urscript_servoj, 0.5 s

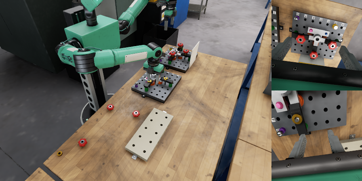R joints 110 15 -105 91 -71 81 -26, 575 7 133, 0 0 -100, 99 14 0, 50. L joints 12 114 10 117 122 -98 39, 387 453 286, 0 -1 -100, -18 98 -1, 110. Torso joints 568. Base. Camera 1070 -683 824, -50 54 -67, 75 66 -4
servoj([1.9173, 0.2689, -1.8261, 1.5956, -1.2429, 1.4056, -0.4526]) # right
rq_move(140) # right
servoj([0.2102, 1.9959, 0.1700, 2.0433, 2.1286, -1.7025, 0.6826]) # left
rq_move(0) # left
set_torso([0.568])
set_base([0.000, 0.000, 0.0000])

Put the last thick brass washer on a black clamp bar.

servoj([1.9571, 0.5690, -1.8660, 1.8216, -1.2750, 1.4211, -0.5286]) # right
rq_move(133) # right
servoj([0.2120, 1.9944, 0.1682, 2.0431, 2.1269, -1.7034, 0.6817]) # left
